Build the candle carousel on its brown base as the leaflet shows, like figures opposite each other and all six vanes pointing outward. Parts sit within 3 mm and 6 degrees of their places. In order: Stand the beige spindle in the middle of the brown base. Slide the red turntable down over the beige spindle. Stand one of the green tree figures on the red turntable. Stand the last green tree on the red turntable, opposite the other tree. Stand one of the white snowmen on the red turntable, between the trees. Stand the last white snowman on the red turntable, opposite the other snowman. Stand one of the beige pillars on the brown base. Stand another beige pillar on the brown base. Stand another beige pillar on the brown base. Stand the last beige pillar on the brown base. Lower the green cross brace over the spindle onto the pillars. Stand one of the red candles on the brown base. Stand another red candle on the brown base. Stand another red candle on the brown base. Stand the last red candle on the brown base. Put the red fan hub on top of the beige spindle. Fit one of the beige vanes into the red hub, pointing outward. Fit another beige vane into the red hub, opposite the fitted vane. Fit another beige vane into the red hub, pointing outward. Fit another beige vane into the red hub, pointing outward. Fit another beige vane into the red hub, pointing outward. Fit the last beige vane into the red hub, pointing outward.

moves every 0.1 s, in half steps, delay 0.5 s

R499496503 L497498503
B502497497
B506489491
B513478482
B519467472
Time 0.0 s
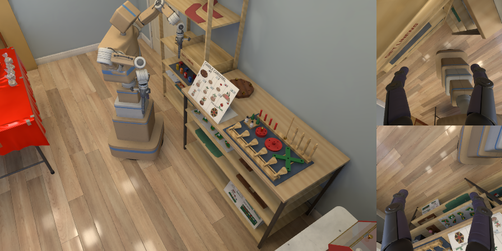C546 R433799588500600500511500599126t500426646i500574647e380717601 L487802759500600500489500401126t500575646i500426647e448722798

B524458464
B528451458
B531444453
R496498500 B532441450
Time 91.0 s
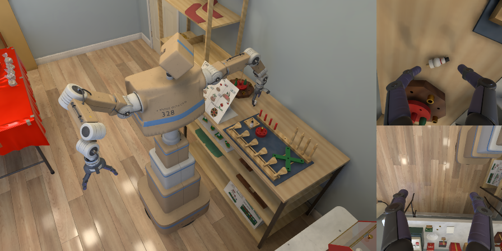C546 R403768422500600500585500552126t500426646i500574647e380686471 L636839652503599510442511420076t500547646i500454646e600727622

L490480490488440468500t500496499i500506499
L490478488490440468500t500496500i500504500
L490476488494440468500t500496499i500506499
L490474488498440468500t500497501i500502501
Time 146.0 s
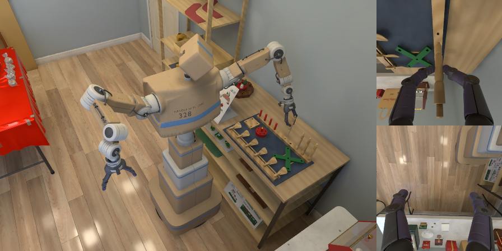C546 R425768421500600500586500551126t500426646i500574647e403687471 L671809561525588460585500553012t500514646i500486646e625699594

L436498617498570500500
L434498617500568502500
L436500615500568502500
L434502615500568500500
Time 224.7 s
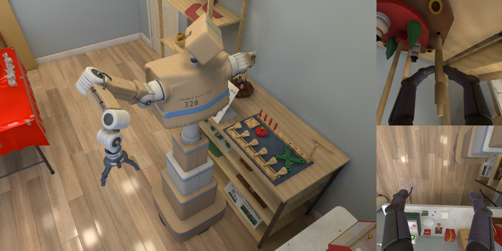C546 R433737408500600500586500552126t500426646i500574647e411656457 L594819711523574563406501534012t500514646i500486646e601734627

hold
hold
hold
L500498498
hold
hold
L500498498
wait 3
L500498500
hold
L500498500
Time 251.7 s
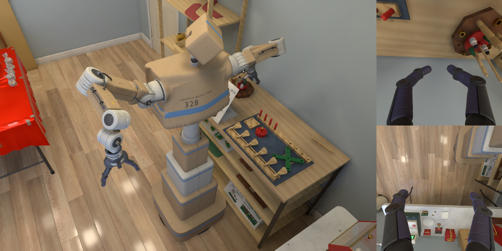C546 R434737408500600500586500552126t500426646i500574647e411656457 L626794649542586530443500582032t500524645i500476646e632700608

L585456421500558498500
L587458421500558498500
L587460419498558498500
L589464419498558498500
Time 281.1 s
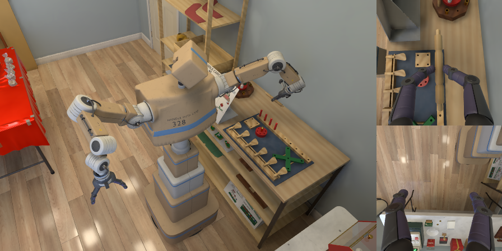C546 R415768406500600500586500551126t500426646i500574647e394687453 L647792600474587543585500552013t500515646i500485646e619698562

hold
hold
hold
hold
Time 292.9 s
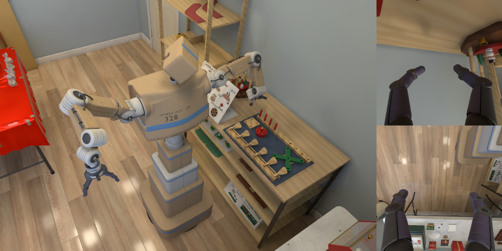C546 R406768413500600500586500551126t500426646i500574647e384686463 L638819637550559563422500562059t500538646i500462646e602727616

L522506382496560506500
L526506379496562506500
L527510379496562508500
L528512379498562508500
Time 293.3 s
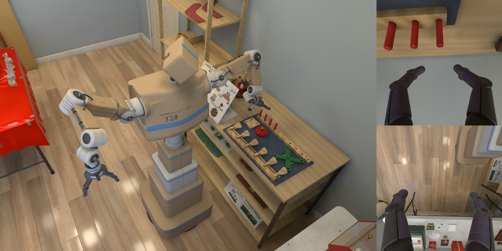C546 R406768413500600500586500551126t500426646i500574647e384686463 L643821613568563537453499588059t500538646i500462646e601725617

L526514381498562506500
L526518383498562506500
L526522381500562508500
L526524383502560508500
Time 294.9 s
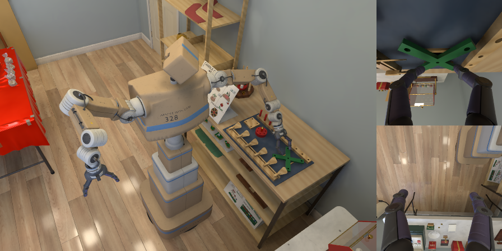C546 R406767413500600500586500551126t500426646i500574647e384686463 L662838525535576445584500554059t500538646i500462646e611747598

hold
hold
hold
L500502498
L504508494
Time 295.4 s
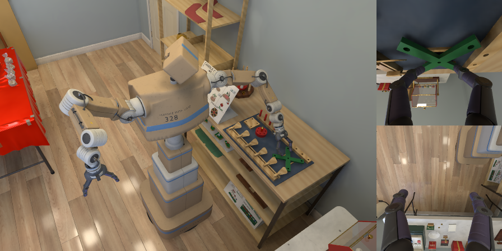C546 R406767413500600500586500551126t500426646i500574647e383686463 L662839523533577445585500552059t500538646i500462646e612749597

L508516488
L510522484
L510524482
L510522484
L506516488
L504510492
hold
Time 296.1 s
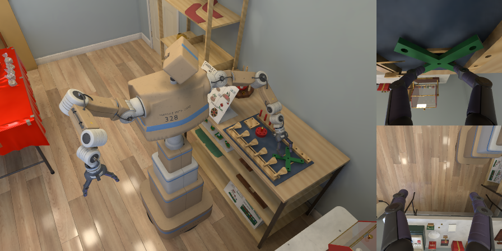C546 R406767413500600500586500551126t500426646i500574647e384686463 L663841522533577445585500552059t500538646i500462646e612751595

hold
hold
Lt500495500i500505500
hold
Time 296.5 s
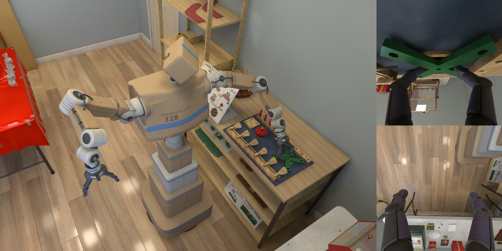C546 R406767413500600500586500551126t500426646i500574647e383686463 L665846518533577445586501552059t500538646i500462646e612756589

Lt500495500i500505500
Lt500495500i500505500
Lt500495500i500505500
Lt500494500i500505500
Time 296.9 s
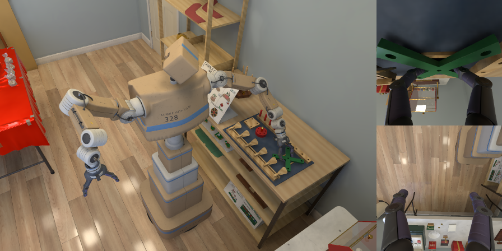C546 R406767413500600500586500551126t500426646i500574647e383686463 L665847518533577445585500552059t500538646i500462646e612757589

Lt500499500i500501500
Lt500493498i500510498
Lt500487496i500520495
Lt500483495i500525492
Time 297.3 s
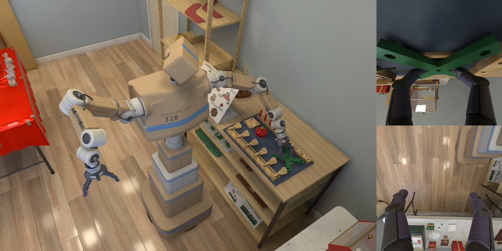C546 R406768413500600500586500551126t500426646i500574647e383686463 L665847518533577445585500552047t500532646i500468647e612757589

hold
Lt500483495i500526491
hold
Li500526492
hold
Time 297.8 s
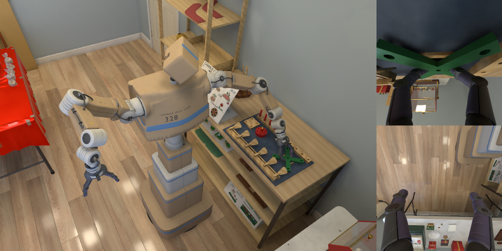C546 R406767413500600500586500551126t500426646i500574647e383686463 L665847518533577445585500552042t500529646i500470647e612757589

L500494502
L502490502
L504478508
L506466514500498500500
L505452532500490500500
L497446552500480500500
L488444576500470500500
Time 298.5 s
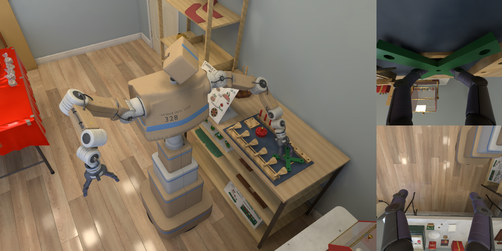C546 R406767413500600500586500551126t500426646i500574647e383686463 L665847518533577445585500552041t500528646i500470647e612757589

L480448594500460500500
L474448611500454500500
L472452615500452500500
L474454617500450500500e471432551
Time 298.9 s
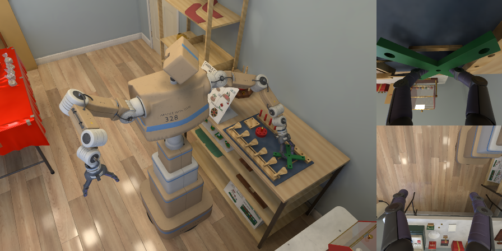C546 R406767413500600500586500551126t500426646i500574647e383686463 L667841521535577446584500554040t500527646i500470647e612753592

L476454617500450500500e469436543
L477454621498448500500e465438541
L475456623500448500500e465438533
L476456619500448500500
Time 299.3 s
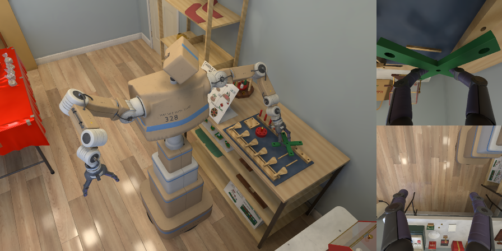C546 R406767413500600500586500551126t500426646i500574647e383686463 L664830540548577457567500575040t500527646i500470647e610738606

L478458620500448500500
L480460620500448500500
L481460622500448500500
L481460622502448500500
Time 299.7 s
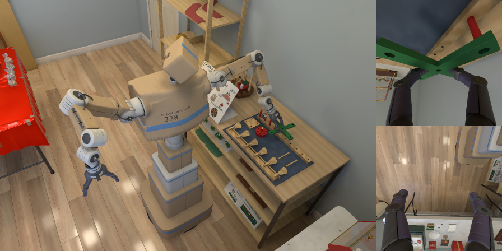C546 R406767413500600500586500551126t500426646i500574647e384686463 L659821564560576477536500593040t500527646i500470647e603723615

L481462622502448502500
L483462622500448502500
L483464624500448500500
L481466622502448500500
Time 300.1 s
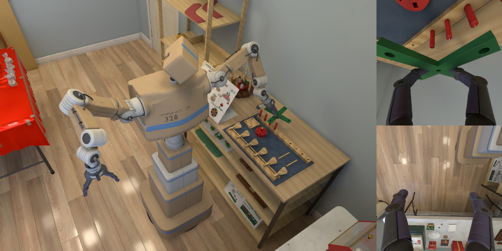C546 R406768413500600500586500551126t500426646i500574647e384686463 L655813589565576499501501600040t500527646i500470647e596712620

L479464622502446500500
L477464623500446500500
L475464623500446500500
L472464621502448500500
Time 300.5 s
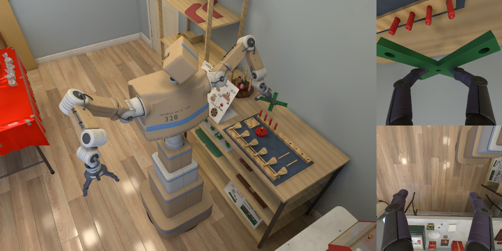C546 R406768413500600500586500551126t500426646i500574647e384686462 L651806614560577522464501593040t500527646i500470647e589703622

L466464621502448500500
L460464617500448500500
L454466613500448500500
L444468611500448500500
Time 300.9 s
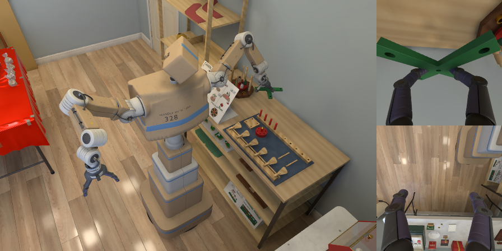C546 R406767413500600500586500551126t500426646i500574647e384686462 L647799640548577543433501574040t500527646i500470647e585699622

L434476605502448500500
L424482600502450500500
L422492588500454500500
L425498572500462500500t500485496i500526491
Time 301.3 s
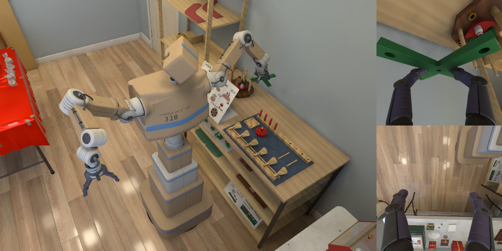C546 R406767413500600500586500551126t500426646i500574647e384686462 L640792664529577557411501545040t500527646i500470647e583697623

L437502553500472500500
L451502535502480500500
L470500519502488500500
L486500508500494502500
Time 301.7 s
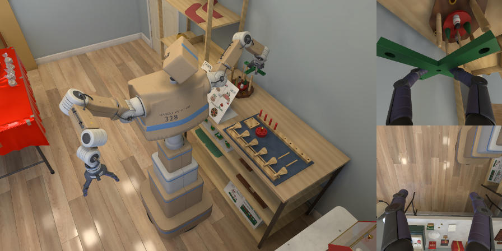C546 R406767413500600500586500551126t500426646i500574647e384686462 L627788686507576564400501510040t500527646i500470647e583700625

L494500502
L496498500
hold
hold
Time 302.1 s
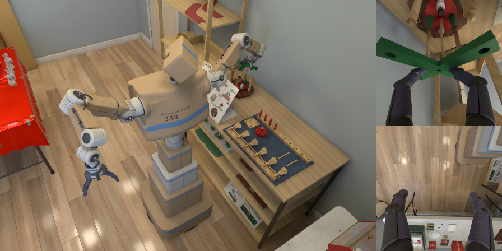C546 R406767414500600500586500551126t500426646i500574647e384686462 L614788698493577564401501488040t500527646i500471647e581704628

hold
hold
L498498500
hold
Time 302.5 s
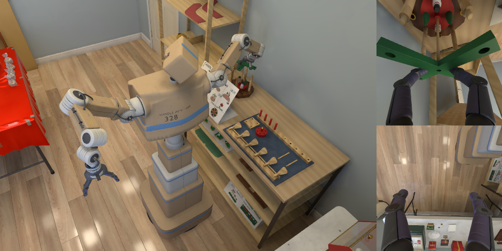C546 R406767414500600500586500551126t500426646i500574647e384686462 L612789699491577564401500485040t500527646i500471647e582704628

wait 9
L500498498498500498500
L500502500494500496500
L498504500492500494500
L498506500
L498508498
L498508500
L498506500
L498506500
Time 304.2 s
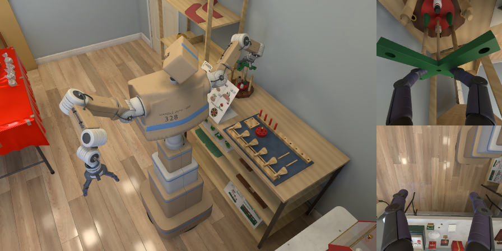C546 R406767414500600500586500551126t500426646i500574647e384686462 L612789699491578562401501485040t500527646i500471647e581704628

L498504500
hold
hold
hold
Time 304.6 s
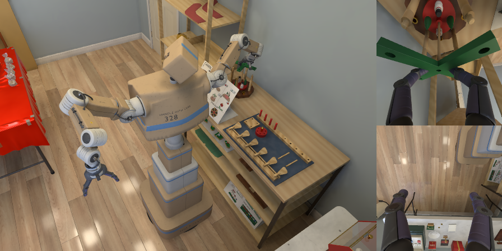C546 R406767414500600500586500551126t500426646i500574647e384686462 L612791699493579560401502485040t500527646i500471647e580705629

L498508498
L498518500
L500530500
L498534500
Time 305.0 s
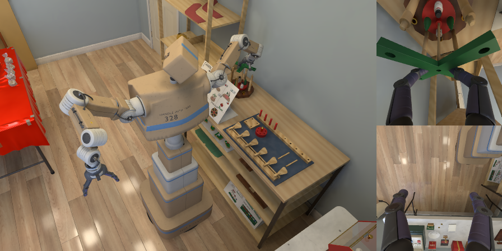C546 R406767414500600500586500551126t500426646i500574647e384686462 L612793699493579560401502485040t500527646i500471647e580706630

L498532498
L498522500
L498510500
L498506498
hold
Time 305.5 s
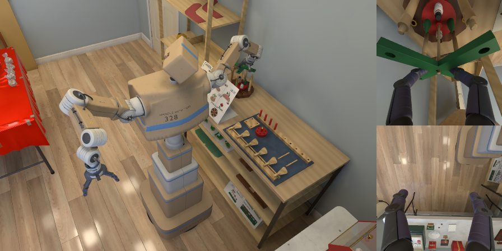C546 R406767414500600500586500551126t500426646i500574647e384686462 L612796699493579560401502485040t500527646i500471647e581709630

L498498500
hold
hold
hold
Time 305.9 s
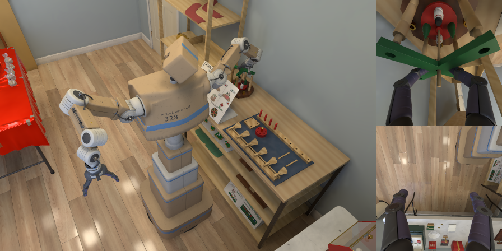C546 R406767414500600500586500551126t500426646i500574647e384686462 L612802699493579561401502485040t500527646i500471647e582712631

hold
L496498502
L496502502
L498506500t500486496i500527490
L500508498
L498508500
L498508500
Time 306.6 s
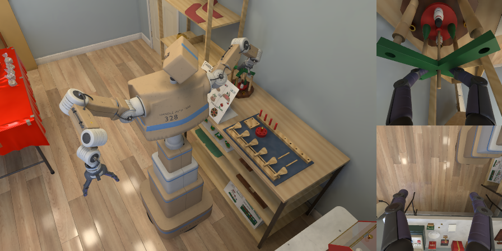C546 R406767414500600500586500551126t500426646i500574647e384686462 L612803699493579560401502485040t500527646i500471647e582713631

L498508500
L498508500
L498510500
L498508500
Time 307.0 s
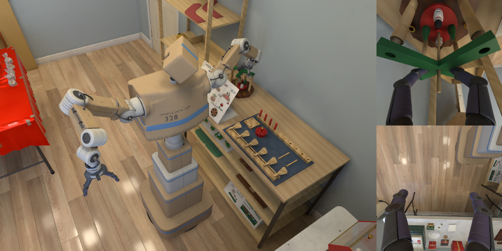C546 R406767414500600500586500551126t500426646i500574647e384686462 L612804699493579560401502485040t500528646i500471646e583714631

hold
hold
hold
L498498500
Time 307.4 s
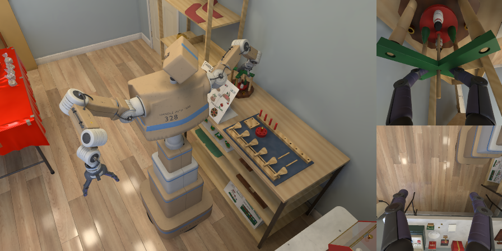C546 R406767414500600500586500551126t500426646i500574647e384686462 L612807699493579560401502485040t500528646i500471646e583715632

L498500500
L498502500
hold
L498498500
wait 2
L500498500
hold
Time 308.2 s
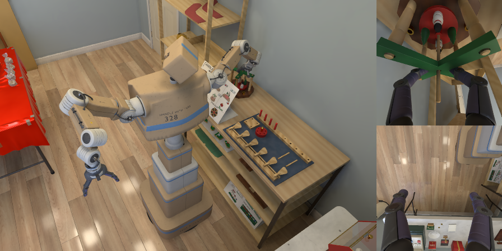C546 R406767413500600500586500551126t500426646i500574647e384686462 L612808699493579561401502485040t500528646i500471646e584717632

hold
Lt500489497i500521493
Lt500496499i500507498
Lt500501500i500499500
Lt500503500i500497500
Lt500505500i500495500
Lt500510500i500491500
Lt500509500
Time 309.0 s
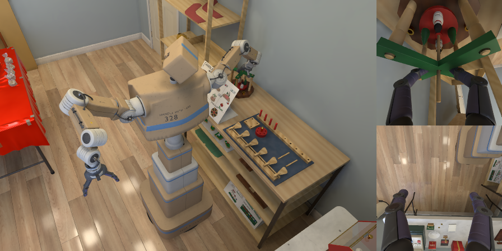C546 R406767414500600500586500551126t500426646i500574647e384686462 L612808699493579560401502485040t500528646i500471646e584716632

Lt500505500i500496500
L498496500
L498492496i500501500
L500488492
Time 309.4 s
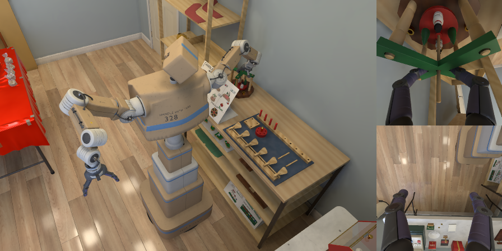C546 R406767414500600500586500551126t500426646i500574647e384686462 L612808699493579560401502485047t500531646i500468647e584717632

L500480486
L500472482
L503462474500502500500
L511454468500506500500
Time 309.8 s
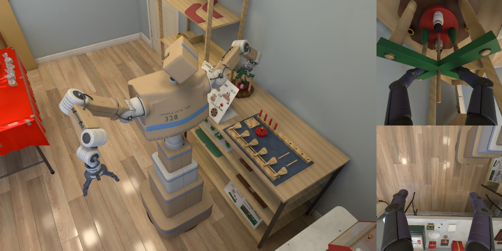C546 R406767414500600500586500551126t500426646i500574647e384686462 L612808699493579560401502485061t500539646i500461647e584716632

L525458457498514500500
L537470449496524500500
L555486435494536502500
L568500423494546502500
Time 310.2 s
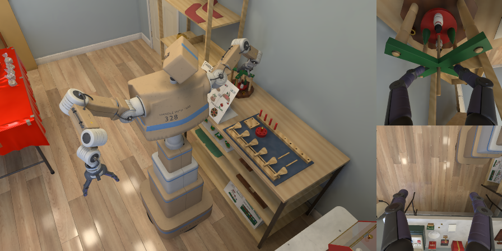C546 R406767414500600500586500551126t500426646i500574647e384686462 L612805697493579561401502485060t500539646i500462647e583713631

L574508414494552502500
L576510410494556502500
L572510406492556502500
L566512405492556502500
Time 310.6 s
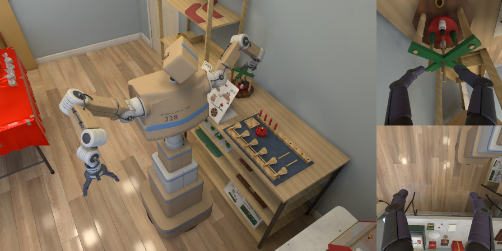C546 R406767413500600500586500551126t500426646i500574647e384686462 L617797689499580560400502494060t500539646i500462647e581705629

L560512401492556504500
L554516397492558504500
L546518395494558506500
L540522391494558506500
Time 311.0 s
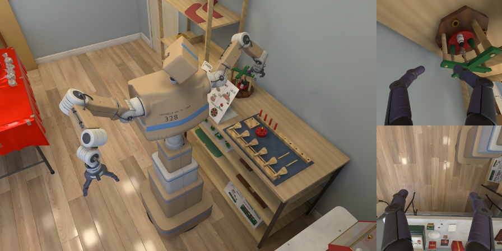C546 R406767413500600500586500551126t500426646i500574647e384686462 L633798671517582554404501530060t500539646i500462647e582702627

L532524389494558506500
L524526385494558506500
L516528390496554506500
L510532384496554508500
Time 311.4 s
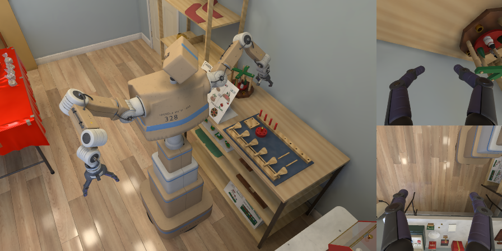C546 R406767413500600500586500551126t500426646i500574647e384686462 L646801650534585540423500564060t500539646i500462647e584702625

L504534384498554508500
L500534388498552506500
L496538392498550506500
L494538400498546506500
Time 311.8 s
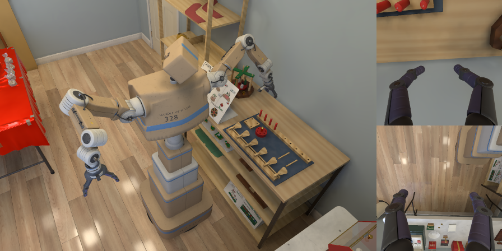C546 R406767413500600500586500551126t500426646i500574647e384686462 L654807627542588521455500589060t500539646i500462647e588704623

L494532418498538506500
L495526436500530504500
L495516460500518502500
L498508480500510502500
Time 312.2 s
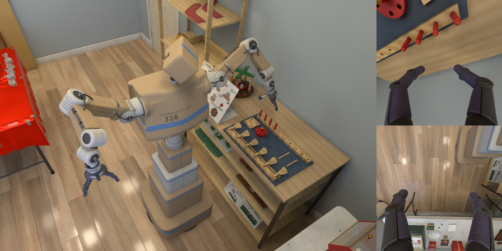C546 R406768413500600500586500551126t500426646i500574647e384686462 L655814603542591504492499600060t500539646i500462647e594709620

L498502492
hold
hold
L498498500
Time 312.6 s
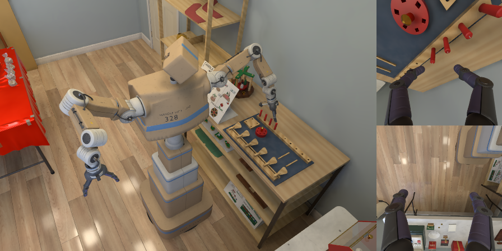C546 R406767413500600500586500551126t500426646i500574647e384686463 L654822585537592493520500598060t500539646i500462647e600716616

hold
hold
hold
hold
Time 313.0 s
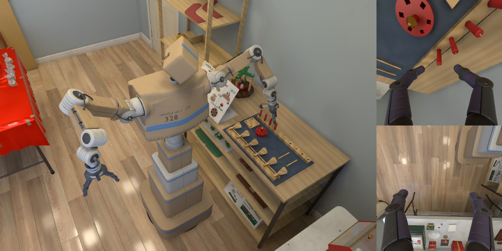C546 R406767413500600500586500551126t500426646i500574647e384686463 L654823582536593491524500597060t500539646i500462647e601718615

L498496502
hold
L498496502
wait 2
L498498502t500488500i500512500
L500500502
L500502502t500488500i500512500
L500506500t500493500i500508500
L502506500t500496499i500507498
L502508502t500497500i500504500
L502508502i500503499
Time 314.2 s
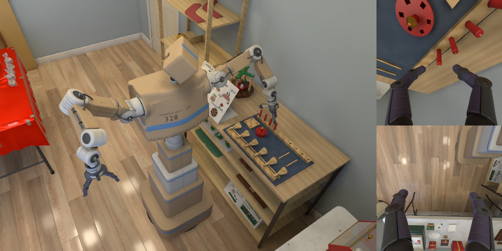C546 R406767413500600500586500551126t500426646i500574647e384686463 L654823582536593491524500597050t500533646i500466647e601718615

L502510500t500493498i500511497
L506514498t500499500i500503500
L508520498t500493498i500510497
L508522500t500500501i500500501
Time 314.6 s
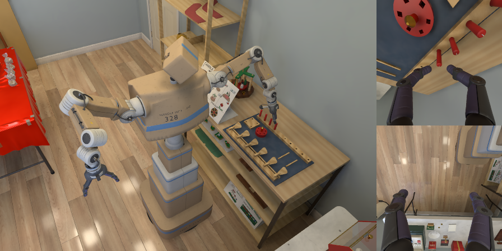C546 R406767413500600500586500551126t500426646i500574647e384686463 L655825582536593491524500597029t500523645i500477646e602719615

L506520500t500494499i500508498
L504514500t500503502i500494503
L502508500i500494502
L500504500
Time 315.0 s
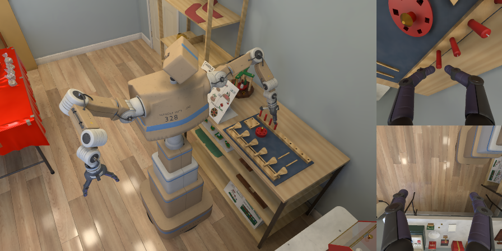C546 R406767413500600500586500551126t500426646i500574647e384686463 L656828582536593491524500597019t500519645i500484645e603721614

hold
hold
hold
hold
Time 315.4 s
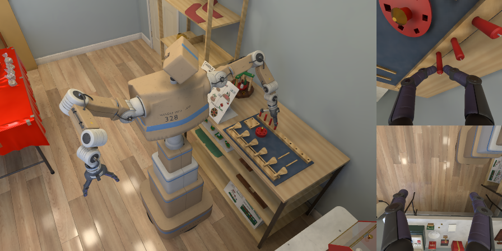C546 R406767413500600500586500551126t500426646i500574647e384686463 L658832581536593491524500597015t500517645i500486645e605725612

Lt500495500i500505500
hold
Lt500495500
Lt500495500i500505500
Lt500495500i500505500
Lt500499500i500501500
Lt500494497i500510496
